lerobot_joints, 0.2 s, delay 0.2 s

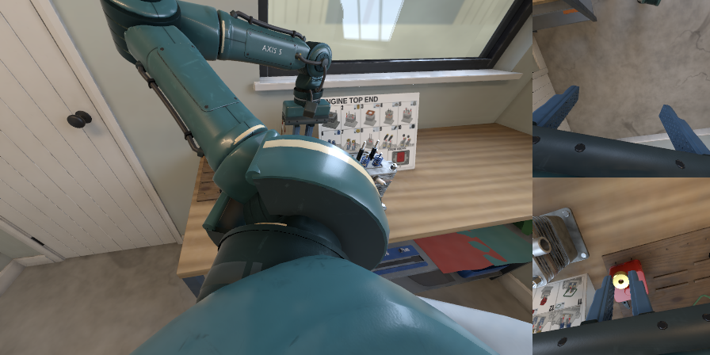R joints 125 21 71 120 -119 -78 -74, 50 -550 196, 0 -1 -100, 94 34 0, 21. L joints 114 18 -99 80 -67 93 -119, 488 53 224, 0 0 -100, 0 100 0, 110. Torso joints 367. Base. Head -77 40. Camera 48 -83 455, 17 -75 -64, -98 -22 0
{"right_j1.pos": 124.5, "right_j2.pos": 21.5, "right_j3.pos": 71.4, "right_j4.pos": 120.4, "right_j5.pos": -119.3, "right_j6.pos": -77.5, "right_j7.pos": -73.9, "right_grip.pos": 19, "left_j1.pos": 113.8, "left_j2.pos": 17.9, "left_j3.pos": -99.0, "left_j4.pos": 80.2, "left_j5.pos": -67.5, "left_j6.pos": 92.6, "left_j7.pos": -119.0, "left_grip.pos": 100, "t1.pos": 367.2, "forward.pos": 0.0, "left.pos": 0.0, "turn_left.pos": 0.0, "pan.pos": -77.4, "tilt.pos": 39.9}

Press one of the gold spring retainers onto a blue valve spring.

{"right_j1.pos": 134.9, "right_j2.pos": 31.5, "right_j3.pos": 55.9, "right_j4.pos": 115.5, "right_j5.pos": -126.0, "right_j6.pos": -79.6, "right_j7.pos": -86.0, "right_grip.pos": 0, "left_j1.pos": 113.9, "left_j2.pos": 17.9, "left_j3.pos": -99.0, "left_j4.pos": 80.2, "left_j5.pos": -67.5, "left_j6.pos": 92.6, "left_j7.pos": -118.9, "left_grip.pos": 100, "t1.pos": 367.2, "forward.pos": -0.1, "left.pos": 0.0, "turn_left.pos": 0.0, "pan.pos": -77.2, "tilt.pos": 39.9}
